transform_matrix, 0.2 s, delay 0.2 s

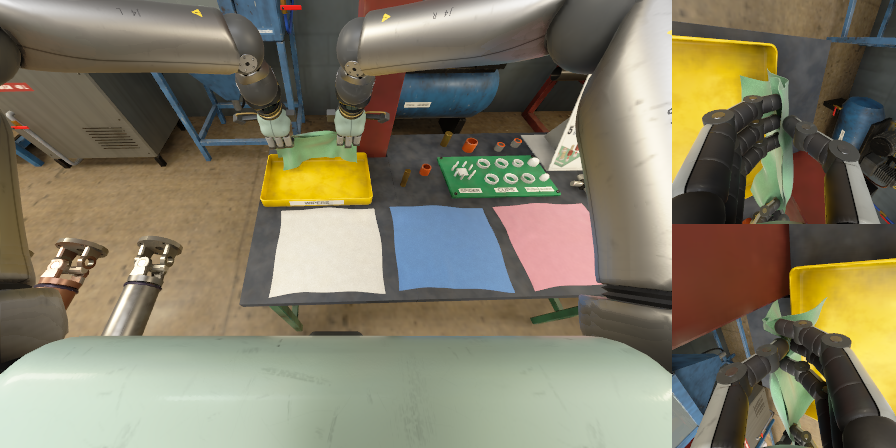R 704 -32 109, 48 2 -88, -88 -2 -48, 0, tips 0 -4 145, 23 0 145, 0 13 148, -23 0 146. L 699 155 111, 48 1 -88, 87 2 48, 0, tips 0 8 143, 23 -11 145, 0 -10 146, -23 -6 145. Base. Head 0 57. Camera 126 1 533, 54 0 -84, 0 -100 0
right matrix: 0.030 -0.878 0.478 0.704 -1.000 -0.024 0.019 -0.032 -0.005 -0.478 -0.878 0.109; gripper: 0.000; thumb: 0.000 -0.004 0.145; index: 0.023 0.000 0.145; middle: 0.000 0.013 0.148; ring: -0.023 0.000 0.146
left matrix: -0.027 0.875 0.483 0.699 1.000 0.023 0.014 0.155 0.001 0.484 -0.875 0.111; gripper: 0.000; thumb: 0.000 0.008 0.143; index: 0.023 -0.011 0.145; middle: 0.000 -0.010 0.146; ring: -0.023 -0.006 0.145
base: 0.000 0.000 0.000
head: 0.000 1.000

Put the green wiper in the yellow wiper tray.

right matrix: 0.026 -0.801 0.599 0.708 -1.000 -0.019 0.017 -0.033 -0.002 -0.599 -0.801 0.100; thumb: 0.000 0.005 0.141; middle: 0.000 0.005 0.145; ring: -0.023 -0.003 0.145
left matrix: -0.036 0.802 0.597 0.701 0.999 0.026 0.025 0.156 0.004 0.597 -0.802 0.112; gripper: 0.001; thumb: 0.000 0.003 0.141; index: 0.023 -0.012 0.146; middle: 0.000 -0.006 0.145; ring: -0.023 -0.005 0.145
head: 0.001 1.000
